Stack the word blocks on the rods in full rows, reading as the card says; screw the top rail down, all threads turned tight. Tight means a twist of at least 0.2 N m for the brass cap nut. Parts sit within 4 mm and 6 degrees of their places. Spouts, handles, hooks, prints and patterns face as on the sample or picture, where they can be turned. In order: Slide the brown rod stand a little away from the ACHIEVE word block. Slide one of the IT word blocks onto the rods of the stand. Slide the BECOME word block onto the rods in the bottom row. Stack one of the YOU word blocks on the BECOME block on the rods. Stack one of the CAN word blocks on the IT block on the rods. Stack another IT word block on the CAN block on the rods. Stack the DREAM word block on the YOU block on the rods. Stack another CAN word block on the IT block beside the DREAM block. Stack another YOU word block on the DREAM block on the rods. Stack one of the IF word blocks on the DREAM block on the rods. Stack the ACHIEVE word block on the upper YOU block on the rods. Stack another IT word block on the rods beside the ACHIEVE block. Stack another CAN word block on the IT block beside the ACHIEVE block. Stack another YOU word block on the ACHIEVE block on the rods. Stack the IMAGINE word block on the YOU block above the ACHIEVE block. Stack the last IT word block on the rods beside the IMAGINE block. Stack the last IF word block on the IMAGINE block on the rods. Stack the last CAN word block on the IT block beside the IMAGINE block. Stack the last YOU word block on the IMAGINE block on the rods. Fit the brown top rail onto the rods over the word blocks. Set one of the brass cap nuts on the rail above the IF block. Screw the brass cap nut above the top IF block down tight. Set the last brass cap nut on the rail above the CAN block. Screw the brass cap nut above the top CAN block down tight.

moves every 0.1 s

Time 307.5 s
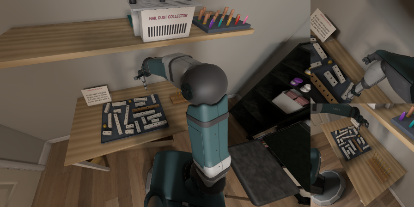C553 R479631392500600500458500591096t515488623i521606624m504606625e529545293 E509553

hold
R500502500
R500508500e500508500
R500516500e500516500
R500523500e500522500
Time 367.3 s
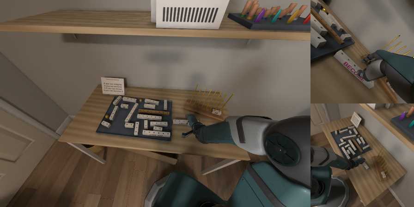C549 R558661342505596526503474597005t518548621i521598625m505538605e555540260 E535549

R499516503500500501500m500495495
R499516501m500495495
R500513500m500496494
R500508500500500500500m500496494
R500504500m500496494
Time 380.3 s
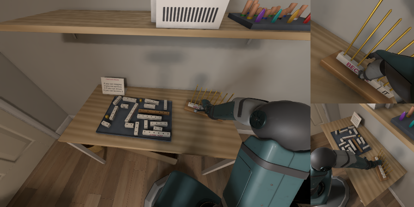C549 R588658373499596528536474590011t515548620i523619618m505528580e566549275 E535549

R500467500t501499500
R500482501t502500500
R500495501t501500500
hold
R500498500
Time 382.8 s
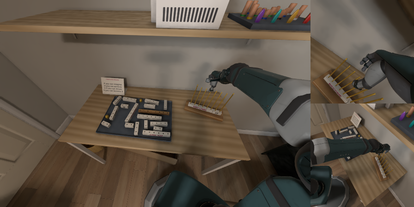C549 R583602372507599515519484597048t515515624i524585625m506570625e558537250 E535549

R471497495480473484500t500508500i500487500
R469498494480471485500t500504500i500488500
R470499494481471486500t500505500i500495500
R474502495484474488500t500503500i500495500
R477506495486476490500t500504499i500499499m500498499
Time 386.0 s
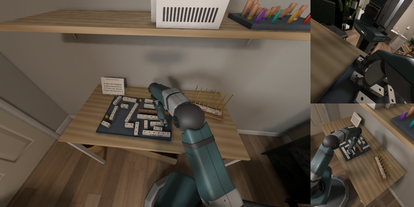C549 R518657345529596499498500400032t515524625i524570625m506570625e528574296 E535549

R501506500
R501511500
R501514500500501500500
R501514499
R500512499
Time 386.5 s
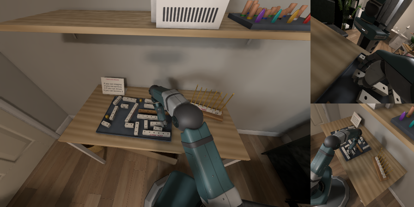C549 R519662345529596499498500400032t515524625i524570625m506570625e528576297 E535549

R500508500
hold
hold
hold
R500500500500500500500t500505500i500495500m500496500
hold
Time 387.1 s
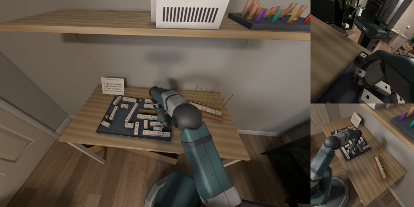C549 R519664345529596499498500400031t515524625i524570625m506570625e528577298 E535549

Rt500505500i500495500m500496500
Rt500505500i500495500m500496500
Rt500502500i500495500m500496500
Ri500499499m500501500
Rt500509498i499497499m500498499
Rt501517495i499494498m500494498
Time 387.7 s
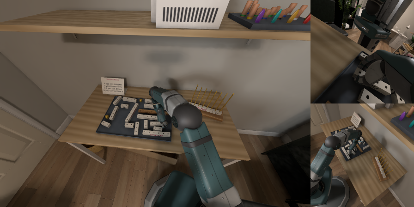C549 R519664345529596499498500400021t515529625i524564625m506565625e528577298 E535549

Rt502521493i498490497m499491497
Rm499491496
Ri498488496m499490496
hold
hold
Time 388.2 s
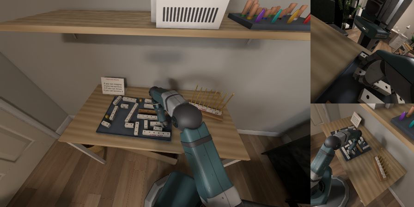C549 R519664345529596499498500400019t515531624i523564625m506565625e528577298 E535549

R500491500
R501481500501501499500
R503473501505505497500
R505471501508510495500
R506473502510514493500
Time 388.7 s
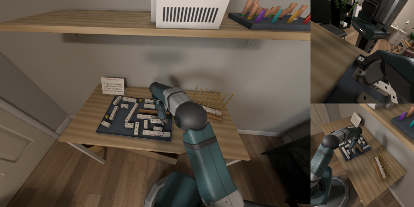C549 R519656345532595502493504400019t515531624i523564625m506564625e529571295 E535549

R507479502512517492500
R509487503514520492500
R510493503515523492500
R511498503516527491500
R512501504517530492500
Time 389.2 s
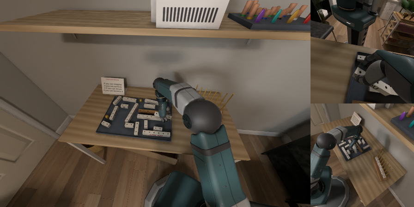C549 R524648347547588509461530413019t515531624i523564625m506564625e533562289 E535549

R513503505517531493500
R513504506517532494500
R513505506516533495500
R513504505516533496500
R514504505515533498500
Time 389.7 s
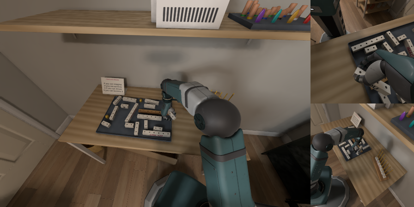C549 R532650349562579500426558466019t515531624i523564625m506564625e539556284 E535549

R514504505515533499500
R514504506514534500500
R514503506514534501500
R515503505513534503500
R515502505513534504500
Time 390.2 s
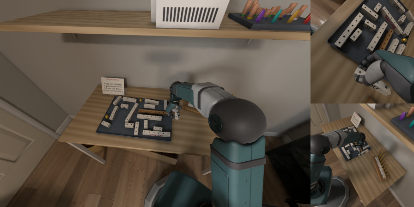C549 R539652351556581483424559529019t515531624i523564625m506564625e545551279 E535549

R515502504513534505500
R515503504513533506500
R516503504513533507500
R517503504513533508500
R517502503513533509500
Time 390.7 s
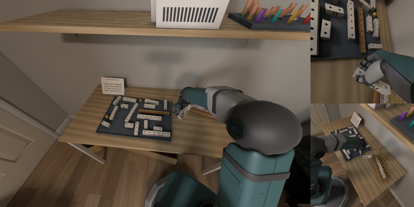C549 R546654353533591475453539579019t515531624i523564625m506564625e550546272 E535549

R517502502514533510500
R517503501514532511500
R517503501513531512500
R517503501513530513500
R517504501513528513500
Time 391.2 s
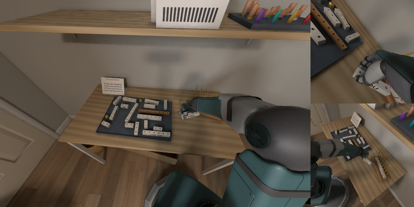C549 R552656355504599486496514599019t515531624i523564625m506564625e554542266 E535549

R515507500511523512500t501519493i499489497
R512510499509518510500
R507516499506511506500
R504520500503505503500
R503517500
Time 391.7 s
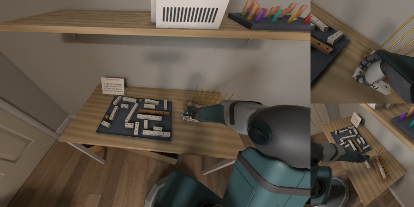C549 R557663356485599504528500596019t515530624i524564625m506564625e556544268 E535549

R502511500
R501505499
hold
R500500500
hold
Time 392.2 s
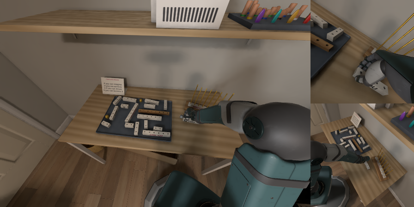C549 R557666355485599504528500596019t514531624i524564625m506564625e556545270 E535549

Rt502515496i499492498m500493497
Rt501505499i500497499m500497499
Rt500499500i500501500m500501500
Rt500497500i500503500m500503500
Rt500496500i500505500m500505500
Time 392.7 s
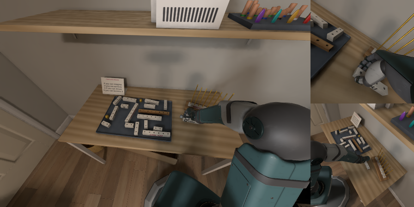C549 R557666355485599504528500596023t514528624i524565626m506566625e556545270 E535549

Rt500494500i500507500m500507500
Ri500505500m500504500
Rt501497500
R500498500
R500493500
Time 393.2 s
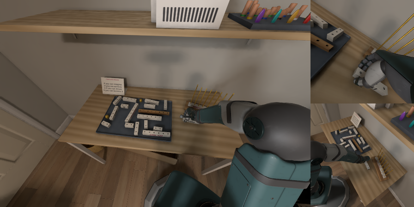C549 R557665355485599504528500596034t515523624i524572625m506572625e556545270 E535549

R500487500
R500486500
R500488500
R500493500
hold
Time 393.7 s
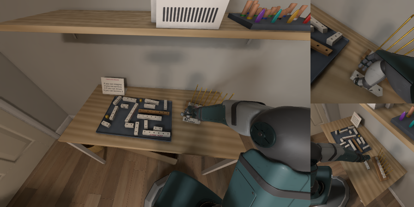C549 R557660356485599504528500596034t515523624i524572625m506572625e556542266 E535549

hold
Rt500508500i497508500m498494501
Rt499511500i497511501m498492499
Rt499511499i497511500m499490496
Rt500512499i499511500m500490496
Rt502513498i499511500m501490496
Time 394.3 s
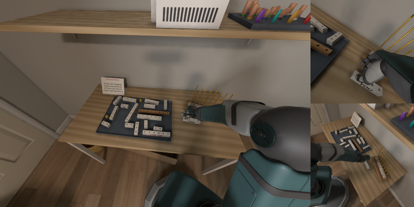C549 R557660355485599504528500596021t515537624i521587626m504559622e556542266 E535549

Rt502512498i500508500m500491495
Rt502510498i500506500m500491495
Rt501506498i500506499m500491494
Rm500492494
Ri500504500m500492494
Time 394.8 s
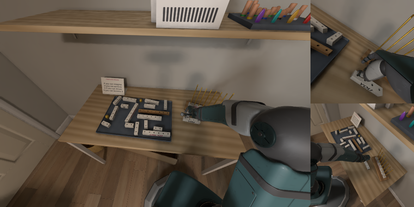C549 R557660355485599504528500596009t517548621i521597625m504546614e556542266 E535549

Ri500502500m501492494
Rm501493493
R501498500m500493493
R502493498502500500500m500493493
R505487495504500499500m500493493
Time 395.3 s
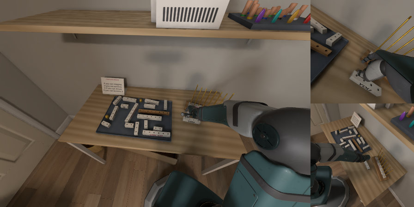C549 R558658355485599506528498596006t518548621i521598625m505538607e556542265 E535549

R511486488507500497500m500494493
R516490482511500496500m500494493
R518497481512501495500m500494493
R518504482511501495500m500494493
R514511486509501496500m500494492
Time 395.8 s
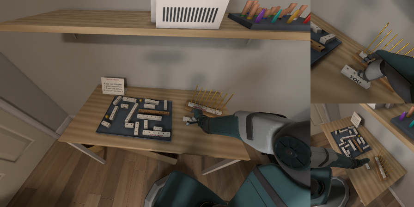C549 R566656347493597524528479594003t518548621i521598625m505534602e557539257 E535549

R510516490506501497500m500494492
R505514495503500498500m500495492
R502510498m500495492
R501504499m500495492
Rm500496493
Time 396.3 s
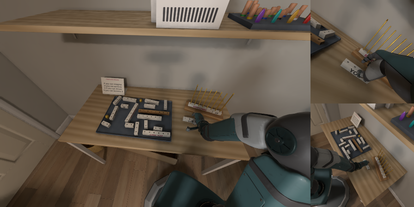C549 R568661345496596528528474592001t518548621i521598625m505529594e559541262 E535549

Rm501497494
Rm501498494
R500501501m500498495
R500506502m500498495
R500512503500499499500
R501515502
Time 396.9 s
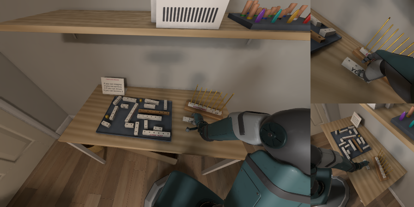C549 R568663346496596528528474593000t518548621i521598625m505528592e559542264 E535549

R501516501m500498495
R500513500
R500508500
R500504499
Rt499501500
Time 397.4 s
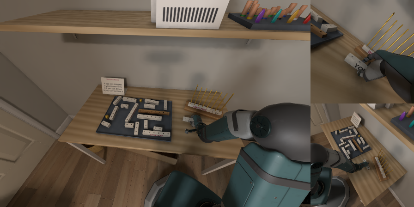C549 R568669346496596528527474593000t519549621i521598625m505528591e560545270 E535549

R500501500t498503499m501499496
Rt496504498
Ri500498500m500502499
Rt497504498i501492501m500498495
Rt502514492i501492501
Ri501492501m500497494
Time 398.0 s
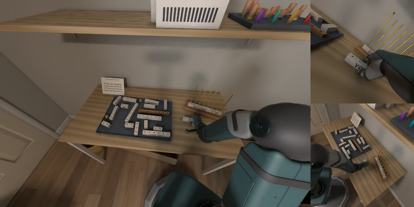C549 R568669346496596528527474593000t518553619i522592626m505529589e560545270 E535549

Rt502513492i500492501
Rt501513491m500498495
hold
Rt500512491m500499495
Rt499511492i499491500
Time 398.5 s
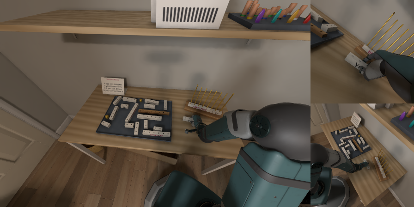C549 R568669346496596528527474593000t520559615i522592626m505529586e560545270 E535549

hold
Rm500499496
hold
hold
R500500500501502502500
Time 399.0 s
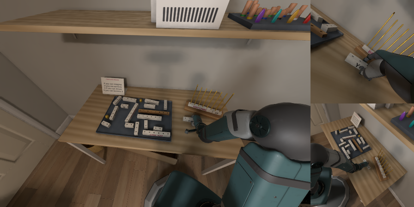C549 R568669346496596528527474593000t519559614i522592626m505529583e560545270 E535549

R499501500501504504500
R499501500502506507500
R498501500503507509500
R498501500504508511500
R498501500504509511500
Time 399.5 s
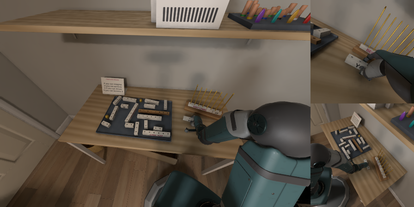C549 R567669347485593534542475587000t518560614i522593626m505529583e560546272 E535549

R498501500504508511500
R498501500504507509500
R499501500504506507500
R499499499503504506500
R500491500
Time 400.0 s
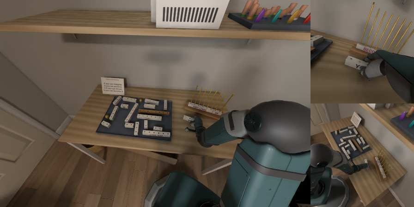C549 R566669347477588541554476581000t518560614i522593626m505529583e561547274 E535549

R500480501501501501500
R502467505
R504458509
R505451512499500499500
R506448512
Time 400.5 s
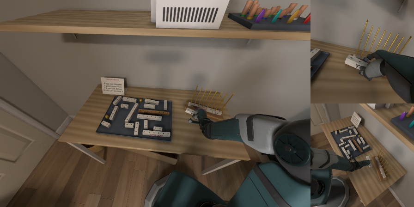C549 R567649351477588542555476580000t518560614i522593626m505529583e558539258 E535549

R506446513500500499500
R507446513500500498500
R507446514
R506447514
R506450513500500499500
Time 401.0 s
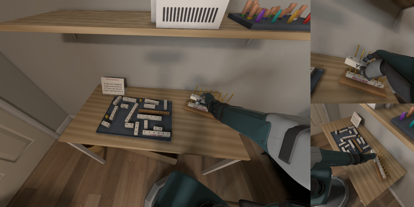C549 R571621358479589541554476580000t518560614i522593626m505529583e555534240 E535549

R506454513
R508459517500500498500
R511465522
R512472525499500498500
R513478525499500498500
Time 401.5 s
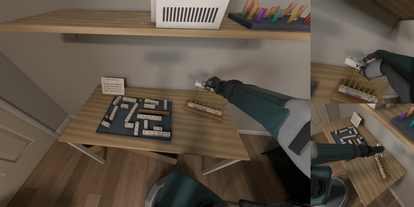C549 R576603368482590540553475581000t518560614i522593626m505529583e555534240 E535549

R513492524500500498500
R512506522500500498500
R508514516
R504514508
R502509501
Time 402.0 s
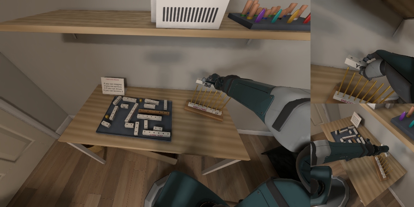C549 R580606376483590539553474581000t518560614i522593626m505529583e558536250 E535549

R501505499
hold
hold
hold
R500500500499499499500
R500501500498498498500
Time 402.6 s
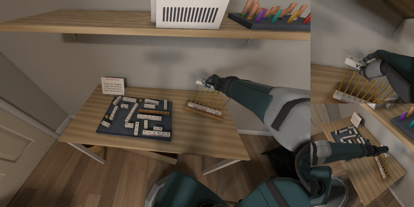C549 R580607376484591539552475582000t518560614i522593626m505529583e558536250 E535549

R500501499497498498500
R500501499496498498500
R500502499
R500504500
R500506500
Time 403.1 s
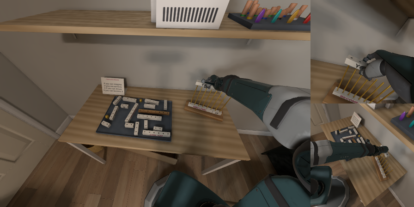C549 R580609375485593535550477584000t518560614i522593626m505529583e558537251 E535549

R500506500
R500505500
R501505500
R500506500
R500506500
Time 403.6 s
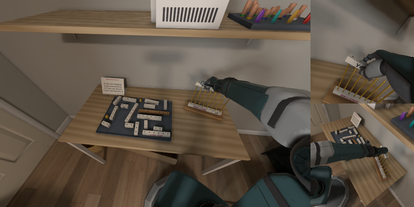C549 R580611376485593535550477583000t518560613i522593626m505529583e558537252 E535549

R499505500
R499507500
R499508500
R499499501
hold
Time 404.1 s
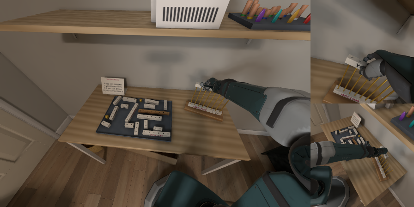C549 R580612376485593535550477584000t518561613i522594625m505529583e558537252 E535549

hold
R500500500
hold
hold
R499496500
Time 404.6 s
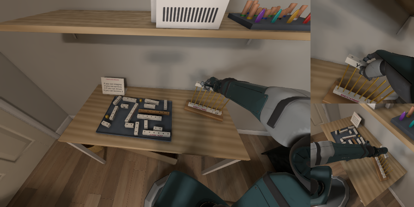C549 R580612376485593535550477584000t518561613i522594625m505529583e558537252 E535549

R499493500
R500492500
R500493500
R500495500
hold
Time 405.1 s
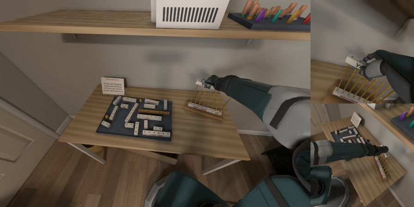C549 R580608376485593535550477584000t518561613i522594625m505529583e558537251 E535549

R500499500
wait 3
R500501500499500500500
hold
R501502499499500501500
R501502499499501501500
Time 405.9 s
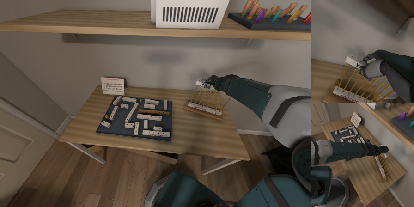C549 R580609375485593534550478584000t518561613i522594625m505529583e558537251 E535549

R501503499
R501504500499500500500
R500505500
R500505500
R500504500
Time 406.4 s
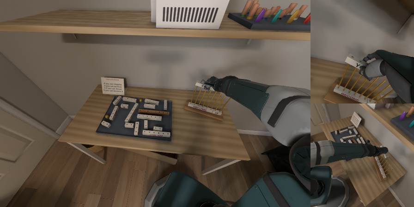C549 R580611375484593532550479584000t518561613i522594625m505529583e558537252 E535549

R500504500
R500505500
R500505500
R500505500
R500500500
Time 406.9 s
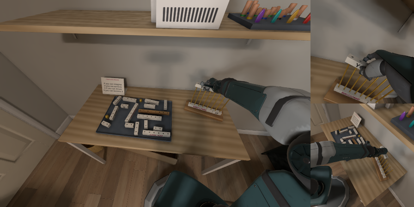C549 R580614375484593532550479584000t518561613i522594625m505529583e559537253 E535549

hold
hold
hold
hold
hold
R501504500500500499500
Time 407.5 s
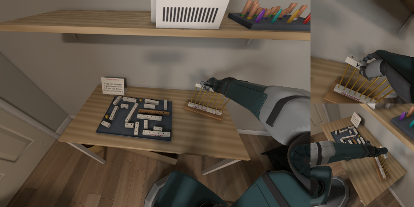C549 R580613375485593532550479584000t518561613i522594625m505529583e559537253 E535549

R501509500500499498500
R501512499500497497500
R501512499499496495500
R501512499499495494500
R502513500498494493500
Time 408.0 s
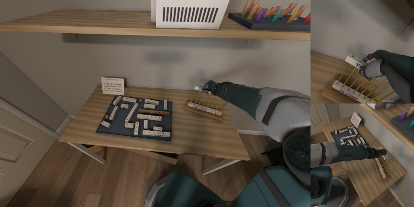C549 R581619375490595530543477587000t519561613i522594625m505529583e559538255 E535549

R502513500498494492500
R502513500499494492500
R502515499499494492500
R502517500499495493500
R501521500499497496500
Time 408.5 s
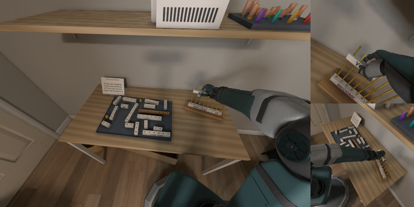C549 R583627375500596528530474592000t521560614i521594625m505529582e560539258 E535549

R500524500
R500527500
R500529500
R500530500
R500530500
